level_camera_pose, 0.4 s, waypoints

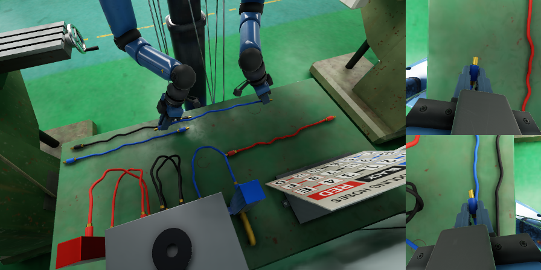R -175 585 384, -46 86 -21, -43 0 90, 16. L 242 599 515, 45 89 2, 18 -7 -98, 16. Base. Camera 667, -3 87 50, 100 4 0
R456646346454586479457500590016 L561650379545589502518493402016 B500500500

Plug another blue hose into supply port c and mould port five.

R465637329466586462426500567000 L555648356526590466487468406000
